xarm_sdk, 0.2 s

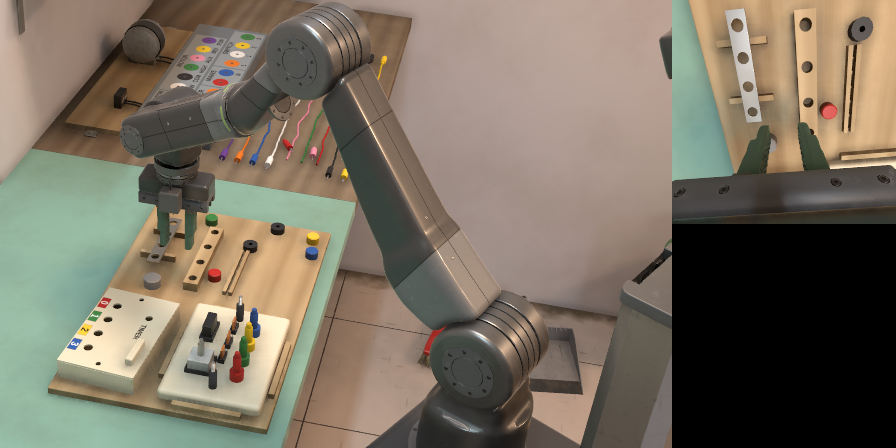R 645 -5 80, -1 0 -100, -87 -50 1, 30. Base. Camera -423 990 1107, 50 -66 -56, -76 -64 8
arm.set_servo_cartesian([645.1, -5.5, 80.3, 179.7, 0.1, -59.9])
arm.set_gripper_position(230)
base.move(0.0, 0.0, 0.0)

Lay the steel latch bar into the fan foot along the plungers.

arm.set_servo_cartesian([689.3, -28.9, 69.8, 179.8, -0.2, -60.0])
base.move(-0.1, 0.1, 0.0)
